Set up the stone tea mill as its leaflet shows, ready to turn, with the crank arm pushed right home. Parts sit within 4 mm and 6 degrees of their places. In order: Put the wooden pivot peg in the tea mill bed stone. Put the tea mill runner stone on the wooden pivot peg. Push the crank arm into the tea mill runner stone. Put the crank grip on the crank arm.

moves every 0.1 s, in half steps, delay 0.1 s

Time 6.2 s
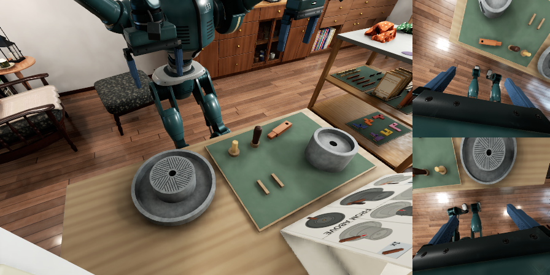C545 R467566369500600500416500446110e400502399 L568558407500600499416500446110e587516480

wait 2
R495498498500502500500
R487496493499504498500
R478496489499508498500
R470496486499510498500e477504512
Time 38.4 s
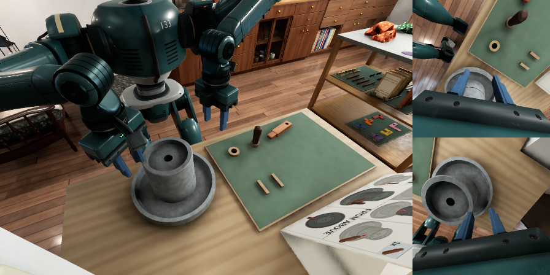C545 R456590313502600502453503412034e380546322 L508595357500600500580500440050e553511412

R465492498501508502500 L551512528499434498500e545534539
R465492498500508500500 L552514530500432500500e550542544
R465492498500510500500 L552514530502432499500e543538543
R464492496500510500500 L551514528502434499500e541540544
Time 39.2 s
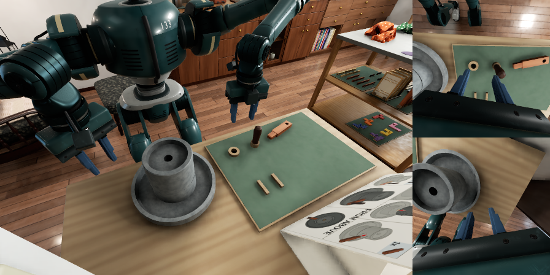C545 R441587312502600502441503419034e366546326 L531601369500600501593500535050e570527432

R464494496501508502500 L551512528500434500500e521536552
R467492497500510500500 L552512527500434500500e518536552
R465494498500510500500 L551514528502434499500e514536549
R464494496498510501500 L551516528502434499500e512534548
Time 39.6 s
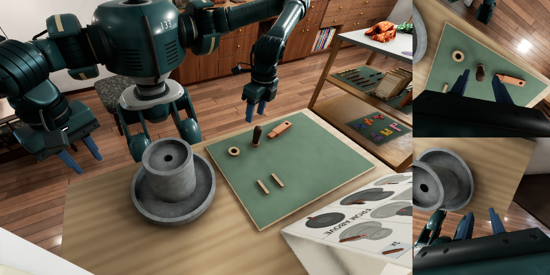C545 R434585312502600502435503424034e360546329 L542604375499600500565500576050e574535444

R464492496498510501500 L551518528500434500500e509536552
R465492498500510500500 L551520528500434500500e506540546
R468492499500508500500 L551526528500432500500e503534544
R470494498501508502500 L552532527502434499500
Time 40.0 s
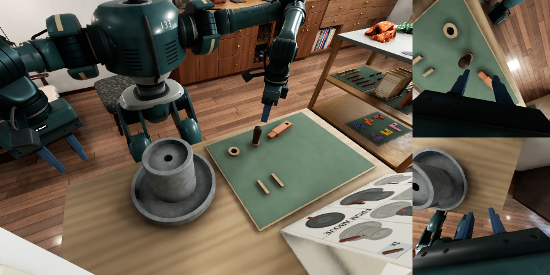C545 R427584311502600501431502428034e355547332 L552607380499600500527500596050e575541452

R471494497501508502500 L552534527502434499500
R476494497500506500500 L551538528500434500500
R481496499500504500500 L551542528499434498500
R484498499500504500500 L551544528499436498500
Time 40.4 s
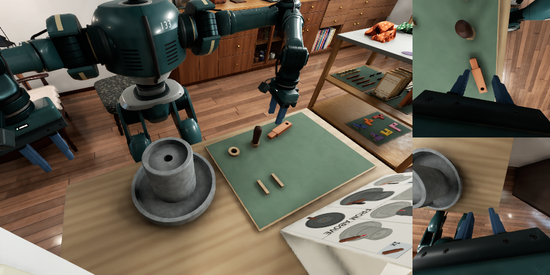C545 R421582311502600501427502432034e351547335 L563614386499600500477500597050e575547460

R488498499500504500500 L544538524502444499500
R493498499 L532526517500460500500
R496500500 L518514509500478500500
L508506503500490500500
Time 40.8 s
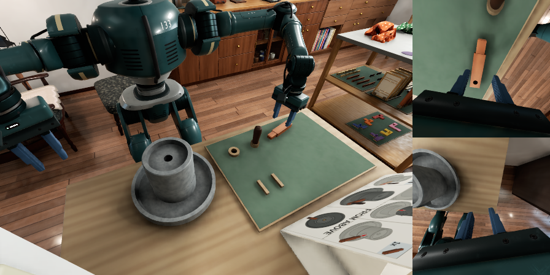C545 R418582311502600501425502434034e349547336 L573623392499600499439500579050e574551466

R500500500
hold
hold
hold
L506508499
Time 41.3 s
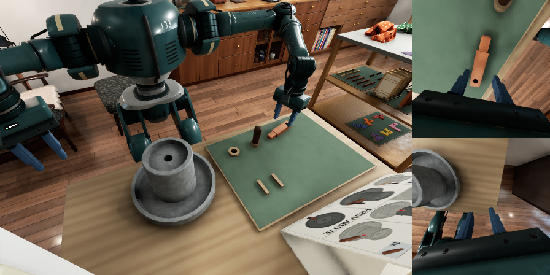C545 R418582311502600501425502434034e349547336 L574623392499600499437500577050e574551466

L511518499501502497500
L512530498
L510538497e505510488
L506534499e503512492
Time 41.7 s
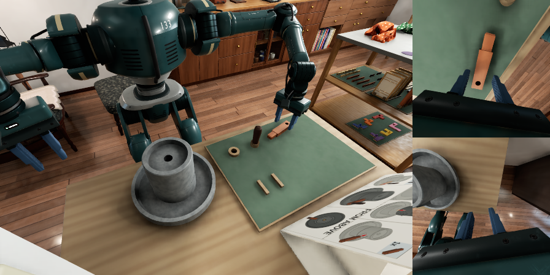C545 R418582311502600501425502434034e349547336 L576629391500600500437500578050e575552464

L503522501
L500510500
hold
hold
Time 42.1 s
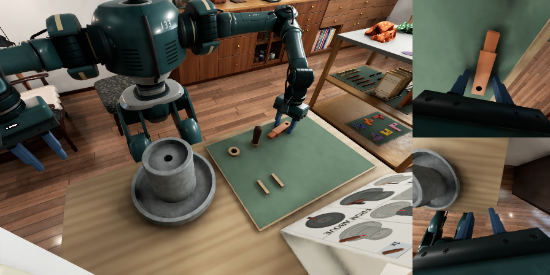C545 R418582311502600501425502434034e349547336 L576632391500600499437501578050e575553463

L500500500502500499460
L500500500502500499460
L500500500500500500460
L500500500500500500465
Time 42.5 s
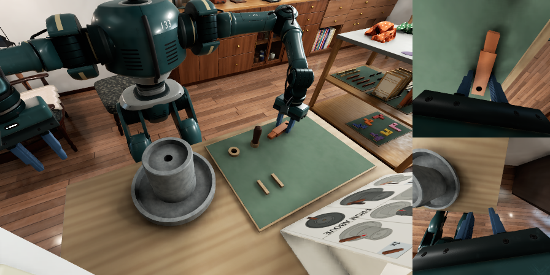C545 R418582311502600501425502434034e349547336 L576632391501600500437500578028e575553463

hold
hold
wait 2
L498482501500502500500
L493464499500508500500
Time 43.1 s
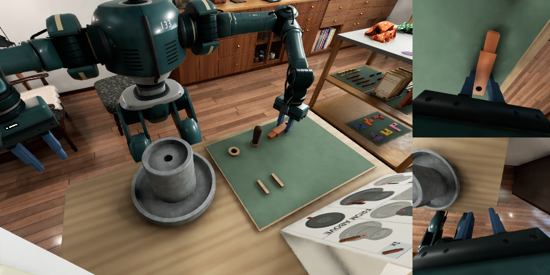C545 R418582311502600501425502434034e349547336 L576632391501600500438500578027e575553463

L478448496498530501500
L459442494500552500500
L449448493500564500500
L446460492501568502500
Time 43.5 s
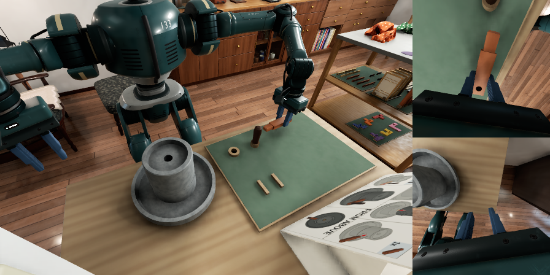C545 R418582311502600501425502434034e349547336 L570621390501600500461501592027e575552465

L446466492501570502500
L446468492500570500500
L446468492500568500500
L444470493501568502500e503482480
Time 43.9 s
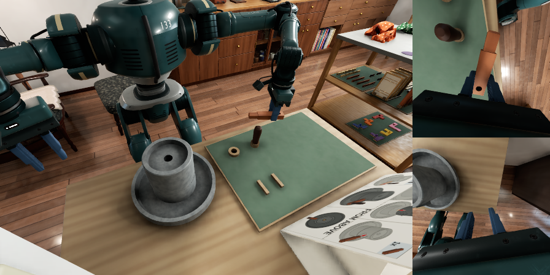C545 R418582311502600501425502434034e349547336 L558613389501600500512500599027e575550461

L445472495501568502500e503482480
L447472494501570502500e502482474
L446474492500570500500e502482470
L446478492498568501500e501482472
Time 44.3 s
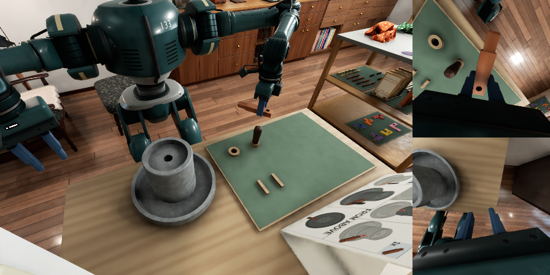C545 R418582311502600501425502434034e349547336 L546607387500600500560500580027e576546456

L446482492499568503500
L447484494501568502500
L447486494500568500500
L446488492500568500500
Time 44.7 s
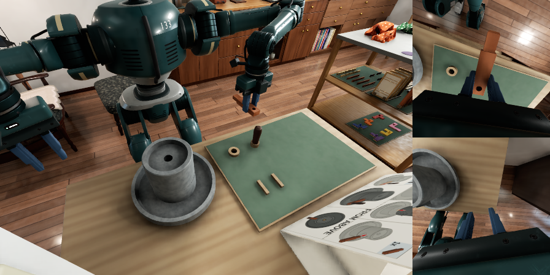C545 R418582311502600501425502434034e349547336 L535603386500600500592500540027e576542448

L446488492501568502500
L446488492501570502500e494478454
L447488494501570502500e491476453
L447488494500568500500e489480449
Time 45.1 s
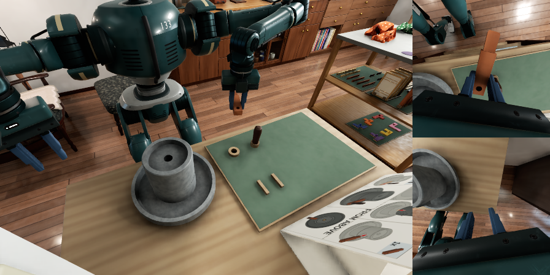C545 R418582311502600501425502434034e349547336 L523601384500600500599500489027e574538437

L446488492500568500500e488484447
L446488492500568500500e486484447
L446488492501568502500e485484449
L446488492501568502500e481488447
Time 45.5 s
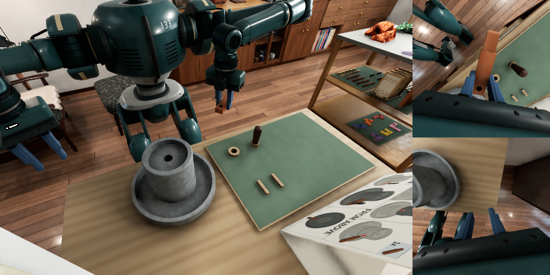C545 R418582311502600501425502434034e349547336 L511598383501600500581500441027e571534425

L448488491500568500500e476486445
L449490493500568500500e475488448
L446490492501570502500e472490447
L446488492501568502500e470492448
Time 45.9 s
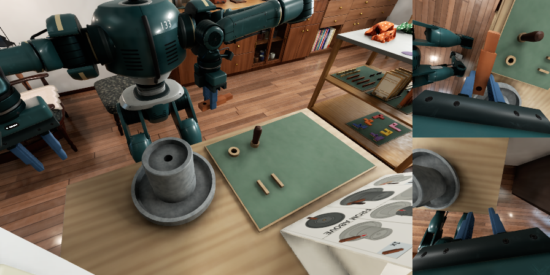C545 R418582311502600501425502434034e349547336 L499596381501600500541500409027e565532413

L446488492500568500500e468492447
L448488491500568500500e467494450
L446488492501570502500e465498451
L446488492501568502500e462498452
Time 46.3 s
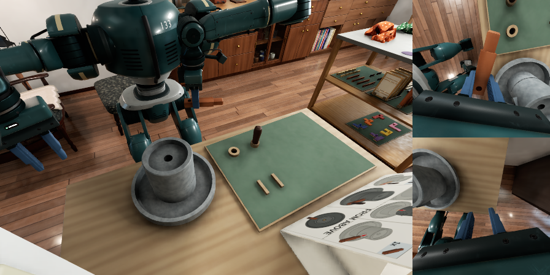C545 R418582311502600501425502434034e349547336 L487593379501600500490500400027e557530402

L446490492500568500500
L447490494500568500500
L449488493500568500500
L451488492500564500500
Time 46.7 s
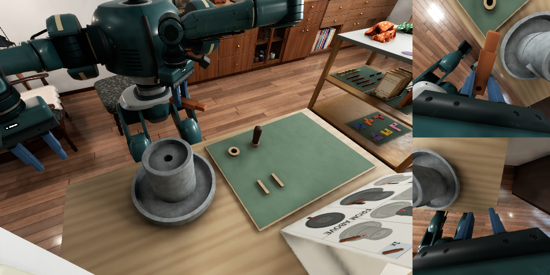C545 R418582311502600501425502434034e349547336 L476591378501600500442501418027e548531392

L461492494500550500500
L476496497501532502500
L490498498501514502500
L497500499498504501500
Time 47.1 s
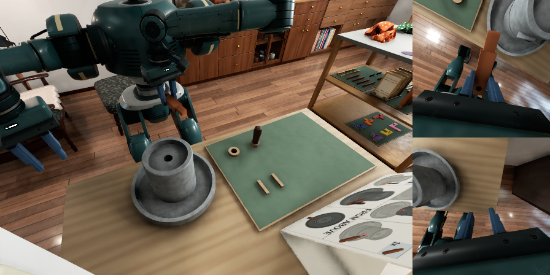C545 R418582311502600501425502434034e349547336 L468589377500600500419500441027e543532388

hold
hold
L492506493
L479516486e478500484
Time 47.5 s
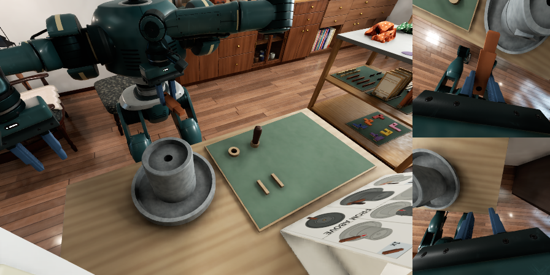C545 R418582311502600501425502434034e349547336 L468589377500600499419500442027e542532387

L463532476e460508471
L448546466500502500500e448520462
L440554459e440526459
L439554457
